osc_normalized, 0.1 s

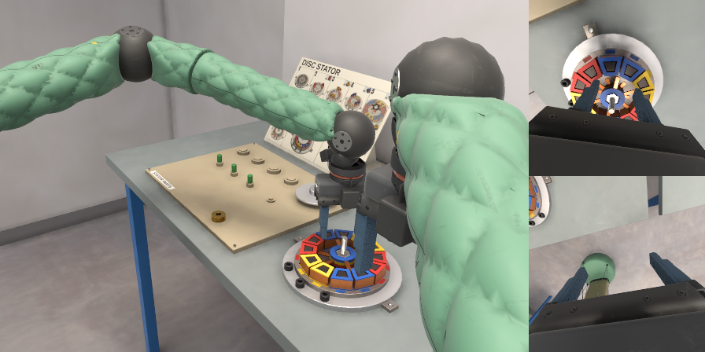R 586 -431 1124, 0 0 -100, 0 -100 0, 110. L 836 -91 924, 0 0 -100, 87 -49 0, 60. Camera 244 -657 1437, 52 73 -44, 82 -57 2

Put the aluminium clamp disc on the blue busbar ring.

[0.000, 0.003, 0.002, 0.000, 0.000, 0.000, -1.00, 0.093, 0.151, -0.002, 0.000, 0.000, 0.000, -0.08]
